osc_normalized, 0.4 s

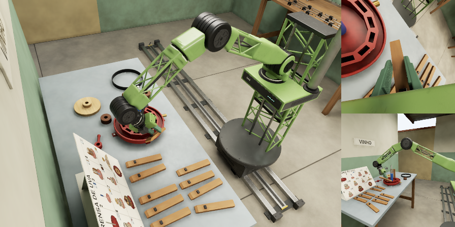R 911 140 918, -61 2 -79, -70 46 55, 29. Base. Camera 1268 846 1819, -37 -61 -70, -89 45 7

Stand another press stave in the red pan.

[0.299, -0.335, 0.108, 0.518, -0.174, 0.546, 0.72, 0.000, 0.000, 0.000]
